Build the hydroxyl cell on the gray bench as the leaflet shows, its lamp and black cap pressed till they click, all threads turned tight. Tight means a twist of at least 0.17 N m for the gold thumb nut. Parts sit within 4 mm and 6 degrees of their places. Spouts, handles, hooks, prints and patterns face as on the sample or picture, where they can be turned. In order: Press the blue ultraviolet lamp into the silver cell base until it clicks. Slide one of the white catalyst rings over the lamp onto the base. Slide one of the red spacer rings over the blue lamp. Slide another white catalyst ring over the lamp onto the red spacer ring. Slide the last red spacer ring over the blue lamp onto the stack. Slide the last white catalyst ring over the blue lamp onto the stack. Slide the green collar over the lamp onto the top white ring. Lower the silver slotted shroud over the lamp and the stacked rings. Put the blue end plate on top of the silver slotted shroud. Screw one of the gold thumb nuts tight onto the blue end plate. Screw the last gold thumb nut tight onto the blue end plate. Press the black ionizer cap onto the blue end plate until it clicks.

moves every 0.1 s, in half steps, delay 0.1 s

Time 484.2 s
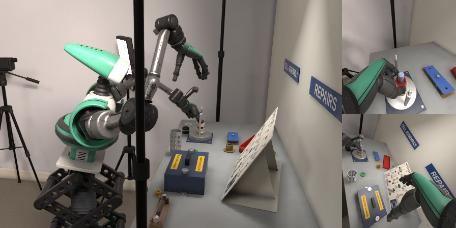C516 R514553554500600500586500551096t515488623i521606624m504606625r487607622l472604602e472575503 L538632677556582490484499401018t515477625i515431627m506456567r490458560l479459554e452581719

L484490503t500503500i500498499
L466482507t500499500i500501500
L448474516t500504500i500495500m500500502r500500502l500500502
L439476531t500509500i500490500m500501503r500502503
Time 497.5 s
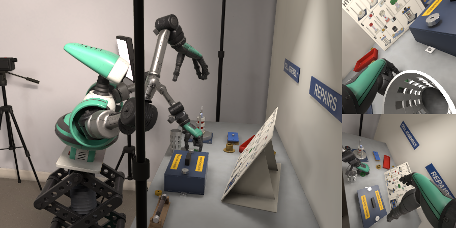C516 R514553554500600500586500551096t515488623i521606624m504606625r487607622l472604602e472575502 L526654621500600500409500541026t515482625i515426625m507456574r490460565l479461559e468585706

Lm500500497r500500497
Lm500500497r500500497l501499498
L500492500m500500497l500500498
L500474500m500500497r500500497l500500498
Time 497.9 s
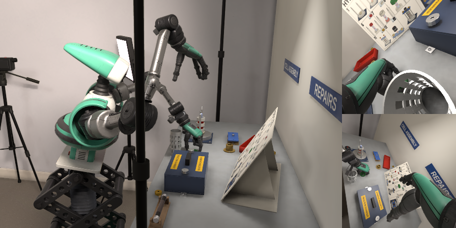C516 R514553554500600500586500551096t515488623i521606624m504606625r487607622l472604602e472575502 L526654621500600500409500541025t515481625i515426626m507456569r490460561l479460555e468585706

L500446500
L500420500m500500497r500499498l500499498
Re500500500 L499408516e474464515
L496410544e458472533
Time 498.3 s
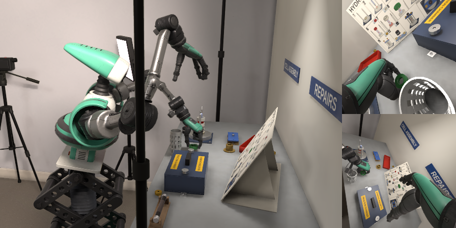C516 R514553554500600500586500551096t515488623i521606624m504606625r487607622l472604602e472575502 L526645621500600500409500541025t515482625i515427626m507456567r490460559l479460553e467582707

L491420570m500499499r500499499l500499499e443484549
L490430587e435494555
L490434593
L491436595
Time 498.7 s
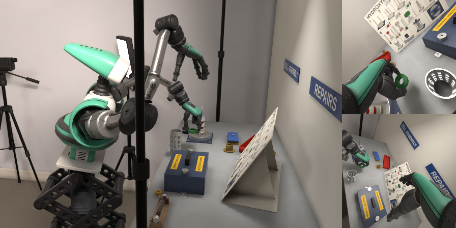C516 R514552554500600500586500551096t515488623i521606624m504606625r487607622l472604602e472575502 L525627635501600500409501541026t515482625i515427626m507455565r490459558l478459552e453578718

L489440595
L489446600
L489460604
L489474609e437522531
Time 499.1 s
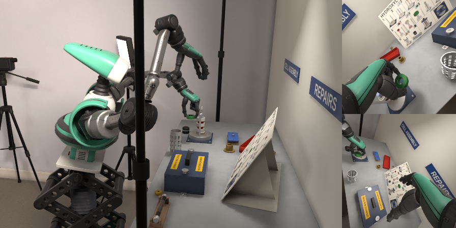C516 R514553554500600500586500551096t515488623i521606624m504606625r487607622l472604602e472575502 L523615655501600500409501541026t515482625i515427626m507455565r490459558l478459552e441582726

L492486605
L496494601
L510502577
L524506542
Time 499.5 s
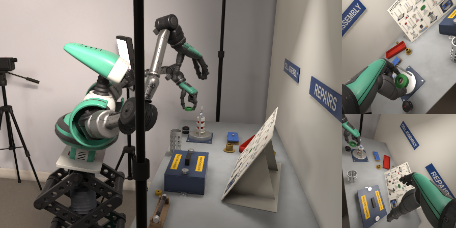C516 R514552554500600500586500551096t515488623i521606624m504606625r487607622l472604602e472575502 L522613674501600500409501541026t515482625i515427626m507455565r490459558l478459552e432586730

L527506511
L517502499
L505500497500500500500
hold
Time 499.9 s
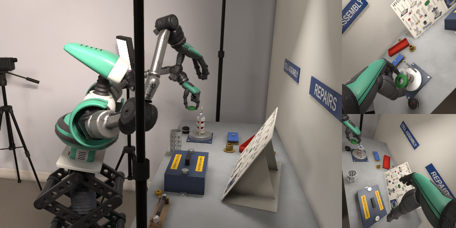C516 R514553554500600500586500551096t515488623i521606624m504606625r487607622l472604602e472575502 L527614679500600500409500541026t515482625i515427626m507455565r490459558l478459552e434586730

hold
hold
hold
L514502496
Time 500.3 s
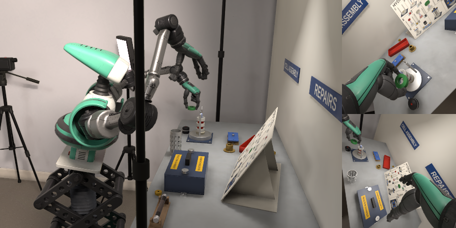C516 R514553554500600500586500551096t515488623i521606624m504606625r487607622l472604602e472575502 L526614679500600500409500541026t515482625i515427626m507455565r490459558l478459552e434586730

L531504495
L549508491
L557512489502500499500e547484478
L549518491e535484481
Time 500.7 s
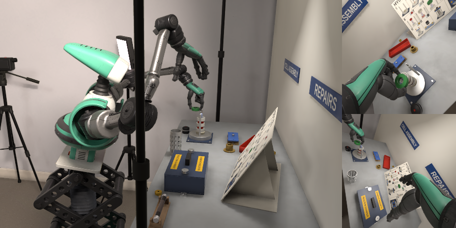C516 R514553554500600500586500551096t515488623i521606624m504606625r487607622l472604602e472575502 L535615677500600500409500541026t515482625i515427626m507455565r490459558l478459552e441584727

L532522494502500499500e525496488
L513526499e509502496
L503526501e499508503
L498528501
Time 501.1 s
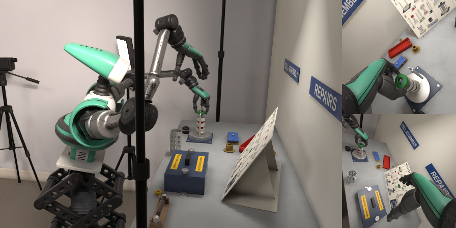C516 R514553554500600500586500551096t515488623i521606624m504606625r487607622l472604602e472576503 L539621677500600501409499541026t515482625i515427626m507455565r490459558l478459552e444584725

L500522500
L497516499
L499506498
hold
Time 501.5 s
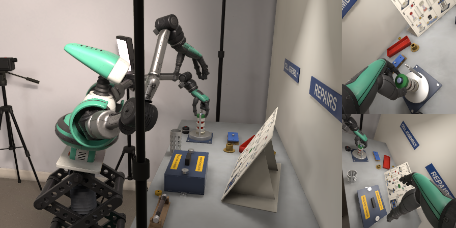C516 R514553554500600500586500551096t515488623i521606624m504606625r487607622l472604602e472575502 L539624676500600501409500541026t515482625i515427626m507455565r490459558l478459552e443585726

Lt501492499r500499500
hold
Lt500496499i500504499
Lt499500500i500501500r500501500
Lt500501500i500499500
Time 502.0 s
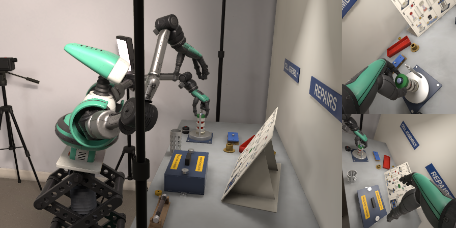C516 R514553554500600500586500551096t515488623i521606624m504606625r487607622l472604602e472575502 L539624676500600501409500541026t515482624i515426626m507455565r490458558l478459552e444585726

Lt500502500i500498500
L498488501t500502500i500498500
L498470501t500503500i500497500
L500456500t500502500i500496500m500501503r500500502l500501501
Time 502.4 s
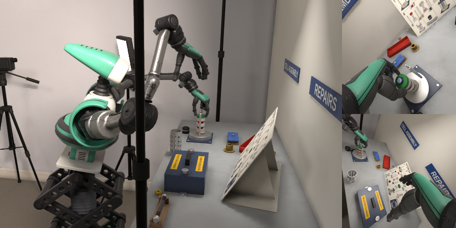C516 R514553554500600500586500551096t515488623i521606624m504606625r487607622l472604602e472575502 L539622677500600501409500541030t515484625i515424626m507455565r490459558l478459552e444585726

L500454500t500501500i500498500m500501505r500500504
L500464500t500499500m500500506r500501503l501502505
L500482500m500500506r500500502l500500504
Lr500500502l500501503
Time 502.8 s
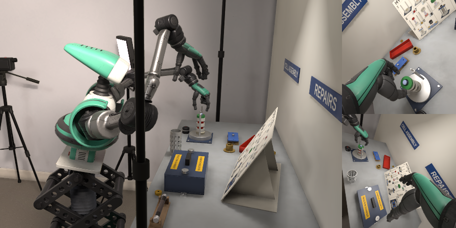C516 R514553554500600500586500551096t515488623i521606624m504606625r487607622l472604602e472575502 L539615676500600501409500541031t515485625i515421626m507456571r490459561l478460556e444583725

Lm500501503r500500502l500500502
Lr500500502
Lr500500502l501500502
Lt500503500i501496500m499500504
Lt500511501i503487501m499495522r500501501
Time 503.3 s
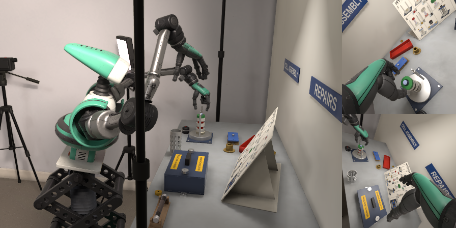C516 R514553554500600500586500551096t515488623i521606624m504606625r487607622l472604602e472575502 L539615677500600501409500541031t515485625i515421626m506457575r490459564l479461558e444583725

Lt500521500i505480500m498472543r500501501
Lt500523498i506482499m499448543r500500501l500500501
Lt500517497i506487498m500449526r500500501
Li504492498m503463507
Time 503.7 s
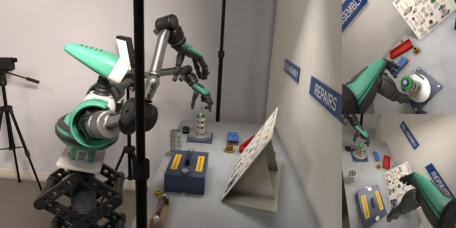C516 R514553554500600500586500551096t515488623i521606624m504606625r487607622l472604602e472575502 L539615677500600501409500541089t515509624i522399625m505411624r490460565l479461559e444583725

Lm502483501
hold
hold
Lm500499500
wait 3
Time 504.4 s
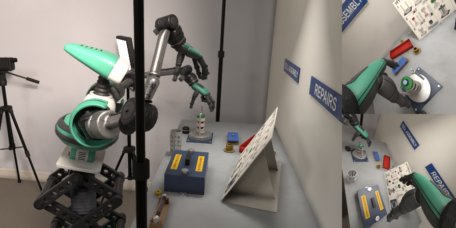C516 R514553554500600500586500551096t515488623i521606624m504606625r487607622l472604602e472575502 L539615677500600501409500541096t515513623i524394624m506394625r490460566l479461560e444583725

hold
L498496496t500497501i500501501
L491488485t500488502i500511502m500506500
L483478468t500482502i500516501m500512500
L470466446500502500500m500512500e497478495
L458458425500504500500t500496500i500503500m500512500
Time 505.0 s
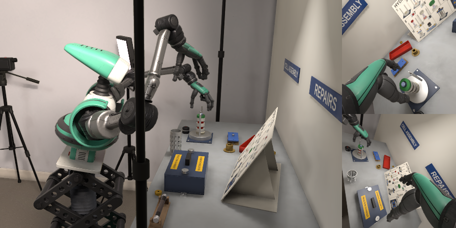C516 R514553554500600500586500551096t515488623i521606624m504606625r487607622l472604602e472575502 L537612673500600501409500541079t515499625i523408626m506402625r490460566l479461560e444582724

L449458409500506500500t500497500i500503500m500505500
L443468403500506500500m500505500
L444480400500508500500t500495500i500502500m500499500
L444490398498510501500t500499500i500501500m500502500e513470481
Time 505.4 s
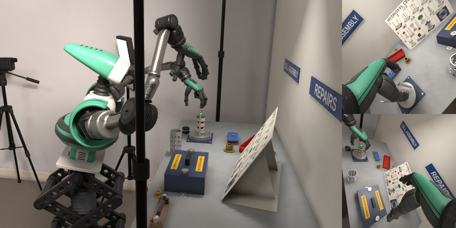C516 R514553554500600500586500551096t515488623i521606624m504606625r487607622l472604602e472575502 L525604652501600501411500546067t515494625i523412625m506411625r490460566l479461560e446576722

L444498398498512501500t500498500i500502500m500502500
L442504399498512501500t500501500i500501500m500502500
L443518401498514501500
L446532404498518501500
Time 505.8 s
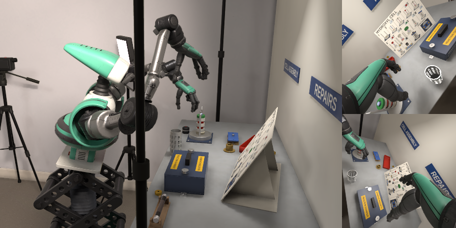C516 R514553554500600500586500551096t515488623i521606624m504606625r487607622l472604602e472575502 L513605632501600501415500553065t515493625i523413626m506412625r490460566l479461560e450571717

L450546413498520501500e529490473
L456552426498520501500
L471552452
L485544476498506501500
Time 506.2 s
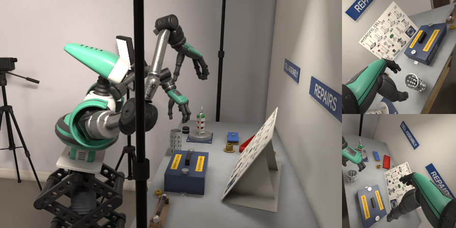C516 R514553554500600500586500551096t515488623i521606624m504606625r487607622l472604602e472575502 L504615617500600500422500563066t515493625i523413626m506412625r490460566l479461560e455570712

L496526495
hold
hold
hold
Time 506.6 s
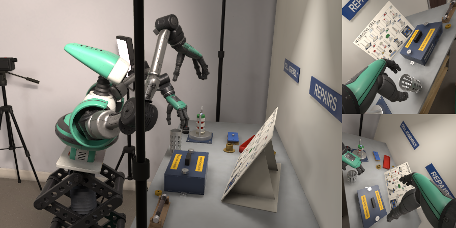C516 R514553554500600500586500551096t515488623i521606624m504606625r487607622l472604602e472575502 L504619616500600500423500564066t515493625i523413626m506412625r490460566l479461560e456571712

hold
L500510500
L499522498
L499532498
L499534498
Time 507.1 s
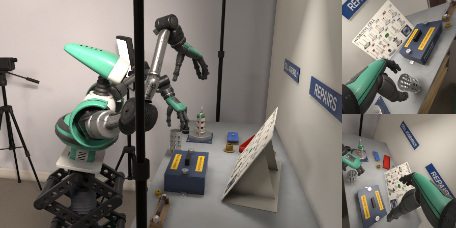C516 R514553554500600500586500551096t515488623i521606624m504606625r487607622l472604602e472575502 L504622616500600500423500564066t515493625i523413626m506412625r490460566l479461560e457572712

L500532500
L500526500t500499500i500502500m500503500e503504501
L500514500t500497500i500504500m500505500e501498497
Li500504500m500505500
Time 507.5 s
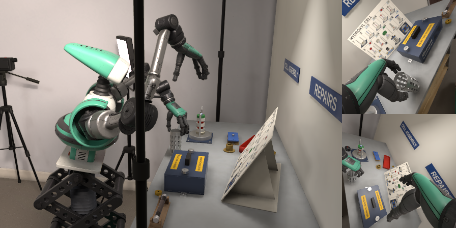C516 R514553554500600500586500551096t515488623i521606624m504606625r487607622l472604602e472575502 L504628616500600500423500564064t515493625i523414626m506414625r490460566l479461560e458574712

Lt500496500i500505500m500505500
Lt500497500i500504500m500505500
Lt500496500i500505500m500505500
Lt500496500i500505500m500505500
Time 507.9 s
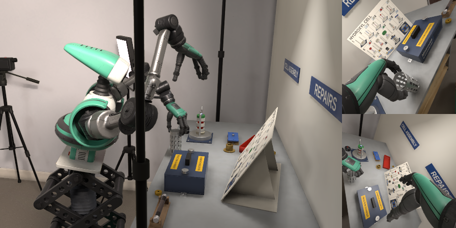C516 R514553554500600500586500551096t515488623i521606624m504606625r487607622l472604602e472575502 L504628616500600500423500564053t515489625i523420626m506421626r490460566l479461560e458574712

Lt500496500i500505500m500501500
Lt500500499i500501500m500501500
Lt500495500i500501500m500503499r500500499l500500499
Lt501491499i500503499m500505498r500500497l500500497
Lm500504499l501500497
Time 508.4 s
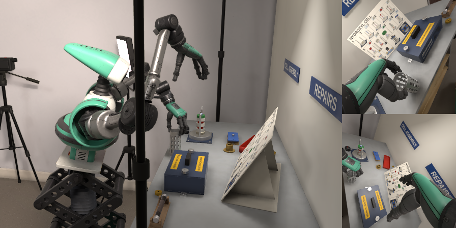C516 R514553554500600500586500551096t515488623i521606624m504606625r487607622l472604602e472575502 L504628616500600500423500564050t515488624i524422626m506422625r490460565l479461558e458574712

L500490500t501490499i500505499m500505499r500500497
L500474500m500506499r500500497l501499498
L503450507t500491499l500500498
L510432522r500500497l500500498
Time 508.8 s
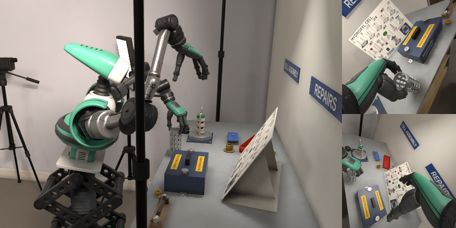C516 R514553554500600500586500551096t515488623i521606624m504606625r487607622l472604602e472575502 L504623616500600500423500564050t515487624i524423625m506422625r491460561l479460555e457573712

L520418537r500500497l500500498
L528412551e472490515
L533412557m500505499r499499498l500499498e474490515
L535412561e479494512
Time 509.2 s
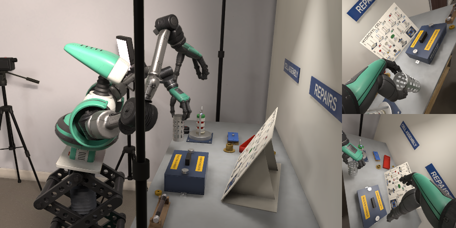C516 R514553554500600500586500551096t515488623i521606624m504606625r487607622l472604602e472575502 L509609624500600500423500564050t515488624i524423625m506423625r491460558l479460553e453571715

L534416564e486494507
L535420565i499504500r500499499l500499499e486492504
L539426570
L543436577
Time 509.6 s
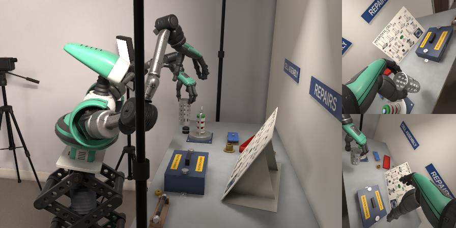C516 R514553554500600500586500551096t515488623i521606624m504606625r487607622l472604602e472575502 L517590638500600499423500564050t515487624i524423625m506423625r490459557l478459552e449570717

L546446584r500499499
L548456588
L550466589
L551470591e506498495
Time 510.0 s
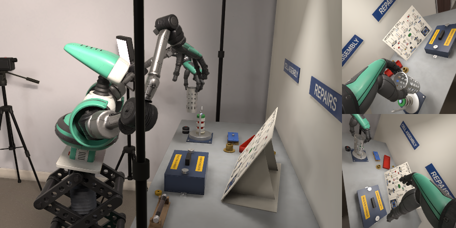C516 R514553554500600500586500551096t515488623i521606624m504606625r487607622l472604602e472575502 L527581656500600499423500564050t515487624i524423625m506423625r490458556l478458551e449571717

L552474593e509496491
L550476593e516492486
L540502576
L526542550
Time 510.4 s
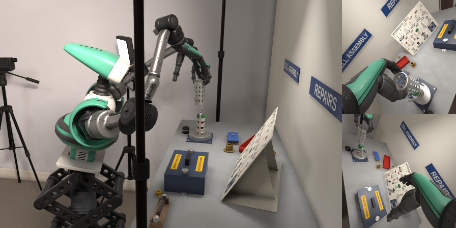C516 R514553554500600500586500551096t515488623i521606624m504606625r487607622l472604602e472575502 L537578674500600499423500564050t515487624i524423625m506423625r490458556l478458551e452571715

L513564523
L503556507
L500532500
L497514499
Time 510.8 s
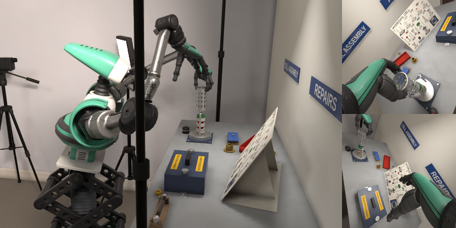C516 R514553555500600500586500551096t515488623i521606624m504606625r487607622l472604602e472575502 L539588677500600500423500564050t515487624i524423625m506422625r490458556l478458551e451575718

hold
hold
hold
hold
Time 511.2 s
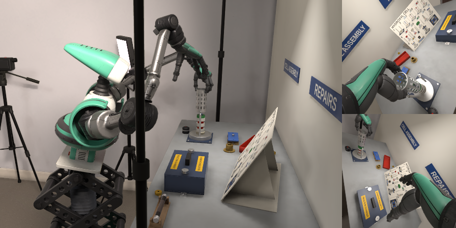C516 R514553554500600500586500551096t515488623i521606624m504606625r487607622l472604602e472575502 L539589677500600500423500564050t515487624i524423625m506422625r490458556l478458551e450576719

L501508497499500503500
L503520496
L504528498499500503500
L502532499
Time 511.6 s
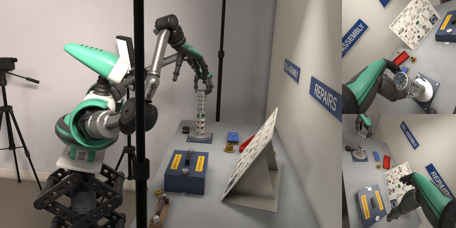C516 R514553554500600500586500551096t515488623i521606624m504606625r487607622l472604602e472575502 L539592676499600499423500564050t515487624i524423625m506422625r490458556l478458551e451577719

L500540500
L497550499e488514512
L497556499
L498558501
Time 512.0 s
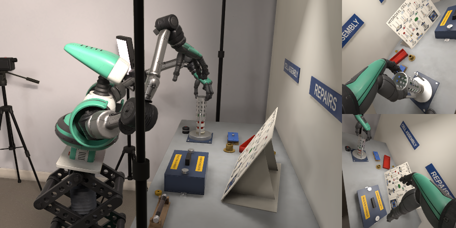C516 R514553554500600500586500551096t515488623i521606624m504606625r487607622l472604602e472575502 L539603676499600499423499564050t515487624i524423625m506422625r490458556l478458551e449581721

L498560501
L498560501
L499554498
L500548500
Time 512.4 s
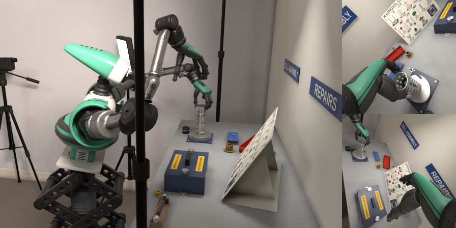C516 R514553554500600500586500551096t515488623i521606624m504606625r487607622l472604602e472575502 L539615676498600499423499564050t515487624i524423625m506422625r490458556l478458551e447585724

L500538500
L497528499
L497514499e497496504
hold
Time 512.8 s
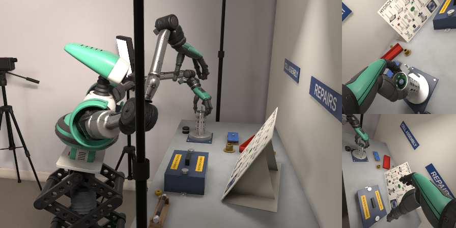C516 R514553554500600500586500551096t515488623i521606624m504606625r487607622l472604602e472575502 L539621676499600499423500564050t515487624i524423625m506423625r490458556l478458551e447587725

hold
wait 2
Lt500495500i500502500m500503500
L500500500500498500500t501500500i500500501m500501500
L500500500500500500500t500501500i500499500m500499500
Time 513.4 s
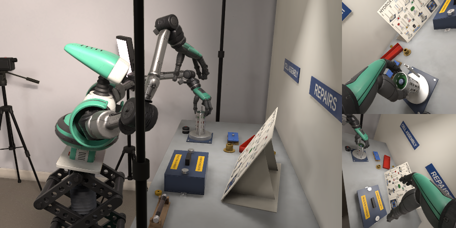C516 R514553554500600500586500551096t515488623i521606624m504606625r487607622l472604602e472575502 L539621676499600499423500563051t515488624i524422626m506422626r490458556l478458551e446587724

L500496500t500501500i500498500m500498500
L500480500t500502500i500497500m500497500
L500458500t500499500i500500499m500500499
L502430499500494500500t500505500i500494500m500494500r500500501l500500501
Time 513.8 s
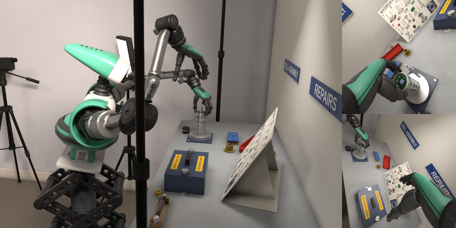C516 R514553554500600500586500551096t515488623i521606624m504606625r487607622l472604602e472575502 L540618676499600499423500564055t515490624i524420626m506420625r490458556l478458551e447586724

L510414498499486498500t500506500i500491500m500491500r500500503
L543442493501478497500t500505500r500501504l501502505
L579488490501474497500r500502507l500501504e552478460
L603530485501472497500r500501505l500501502e563486451
